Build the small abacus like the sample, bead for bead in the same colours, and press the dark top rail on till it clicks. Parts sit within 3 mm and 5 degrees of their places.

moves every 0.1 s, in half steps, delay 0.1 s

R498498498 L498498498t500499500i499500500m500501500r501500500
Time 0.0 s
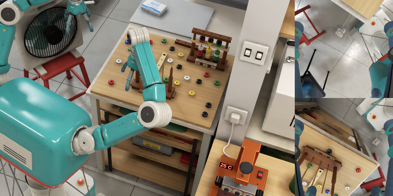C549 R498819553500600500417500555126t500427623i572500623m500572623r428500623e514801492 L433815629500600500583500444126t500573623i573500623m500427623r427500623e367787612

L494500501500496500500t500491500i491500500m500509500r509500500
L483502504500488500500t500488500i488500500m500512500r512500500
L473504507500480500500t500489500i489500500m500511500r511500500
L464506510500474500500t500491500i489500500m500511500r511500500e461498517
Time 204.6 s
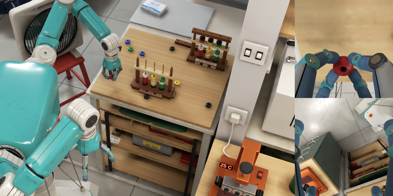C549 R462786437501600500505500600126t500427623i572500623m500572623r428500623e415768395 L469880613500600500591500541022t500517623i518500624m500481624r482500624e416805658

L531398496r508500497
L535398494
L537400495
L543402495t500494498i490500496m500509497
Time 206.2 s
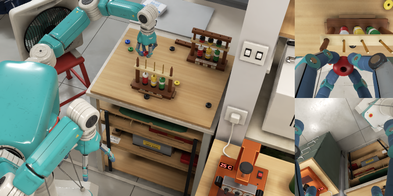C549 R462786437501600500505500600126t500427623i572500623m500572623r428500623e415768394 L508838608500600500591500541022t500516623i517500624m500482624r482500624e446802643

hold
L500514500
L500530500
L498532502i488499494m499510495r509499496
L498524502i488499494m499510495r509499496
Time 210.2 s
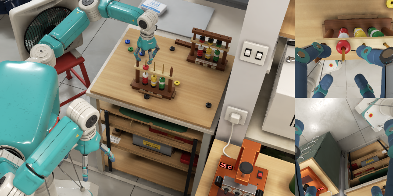C549 R462786437501600500505500600126t500427623i572500623m500572623r428500623e415768395 L508843608500600500593500536050t500532623i532500623m500468623r468500624e446804643

L500486484500534500500
L498488484500534500500
L498488484500534500500
L498488484500536500500
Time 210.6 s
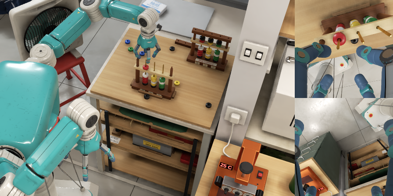C549 R462786437501600500505500600126t500427623i572500623m500572623r428500623e415768395 L508839604500600500599500512050t500532623i532500623m500468623r468500624e448803641

L500488484500536500500
L500486484500534500500
L500488486500534500500
L498490484500534500500
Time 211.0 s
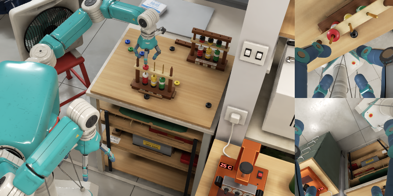C549 R462786437501600500505500600126t500427623i572500623m500572623r428500623e415768395 L508837601500600500599500486050t500532623i532500623m500468623r468500624e450803640

L498492484500534500500
L498496484498534500500
L500500484498536500500
L500504484500536500500
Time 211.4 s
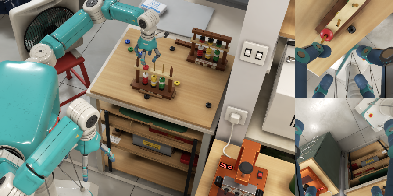C549 R462786437501600500505500600126t500427623i572500623m500572623r428500623e415768395 L508836597500600500592500461050t500532623i532500623m500468623r468500624e452803638

L498508484500534500500
L498512486500534500500e502502498
L498516486500534500500
L498518484500534500500
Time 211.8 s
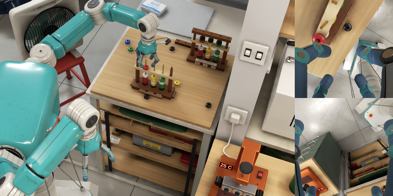C549 R462786437501600500505500600126t500427623i572500623m500572623r428500623e415768395 L508838594500600500578500438050t500532623i532500623m500468623r468500624e453804637

L500520484500534500500
L500524486500534500500
L498550488500528500500
L497580490500522500500
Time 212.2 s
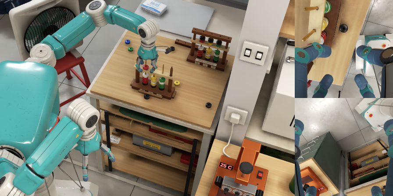C549 R462786437501600500505500600126t500427623i572500623m500572623r428500623e415768395 L509843590500600500560500420050t500532623i532500623m500468623r468500624e454806636

L499596492500518500500
L499596494498516500500
L499586494498514500500
L497572496500512500500
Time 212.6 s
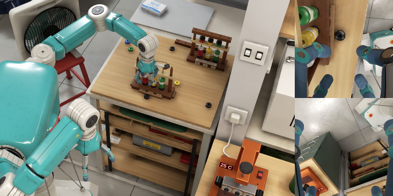C549 R462786437501600500505500600126t500427623i572500623m500572623r428500623e415768395 L509862588500600500548500412050t500532623i532500623m500468623r468500624e455814638

L499554496500508498500
L498536498500506498500
L498516500
hold
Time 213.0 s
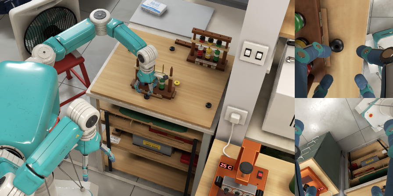C549 R462786437501600500505500600126t500427623i572500623m500572623r428500623e415768395 L509875588500600500541500409050t500532623i532500623m500468623r468500624e456820638

hold
L498516500
L498534500
L498546500e502514498
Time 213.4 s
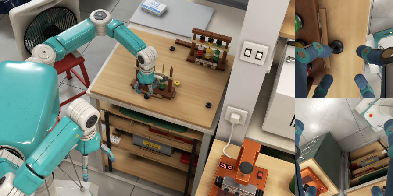C549 R462786437501600500505500600126t500427623i572500623m500572623r428500623e415768395 L509877588500600500541500409050t500532623i532500623m500468623r468500624e456821638

L500546500
L500542500
L498536502
L498522502
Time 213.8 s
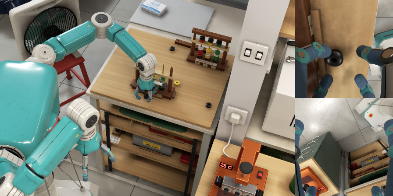C549 R462786437501600500505500600126t500427623i572500623m500572623r428500623e415768394 L509888587500600500541500409050t500532623i532500623m500468623r468500624e456825637

L498510500
L498504500
hold
Lm500500501
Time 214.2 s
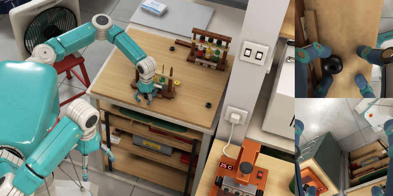C549 R462786437501600500505500600126t500427623i572500623m500572623r428500623e415768394 L509891587500600500541500409050t500532623i531500623m500469623r468500624e456826637

hold
L500500502500500502500t500495500i497500501m500503501r506500500
L499500506i496500500m500505500
L501502508t500495500i496500500m500505500r506500499
Lt500495500i495500500m500505500r507500499
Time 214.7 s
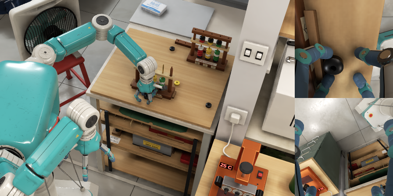C549 R462786437501600500505500600126t500427623i572500623m500572623r428500623e415768394 L509892588500600500541500409042t500527623i528500623m500472623r473500624e456827637

Lt500495500i496500500m500505500r506500499
L499500504t500495500i496500501m500505500r505500500
Lt500495500i496500500m500505500r505500500
Lt500495500i496500500m500505500r504500500
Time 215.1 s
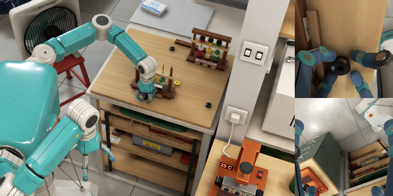C549 R462786437501600500505500600126t500427623i572500623m500572623r428500623e415768394 L509892588500600500541500409031t500522623i522500623m500478623r479500623e456827637

Lt500495500i495500500m500505500r505500500
Lt500494500m500505500r505500500
Lt500497499i497500499m500504499r503500499
L498500502t500494497i493500496m500509496r508500496
L498502502t500494496i492500496m500510495r509500495
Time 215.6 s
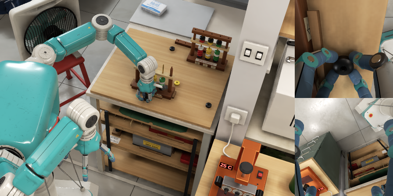C549 R462786437501600500505500600126t500427623i572500623m500572623r428500623e415768394 L509892588500600500541500409025t500519624i520500624m500481624r481500624e456827638

Lm500509495r508500496
Lm500506497r506500497
L498500500
hold
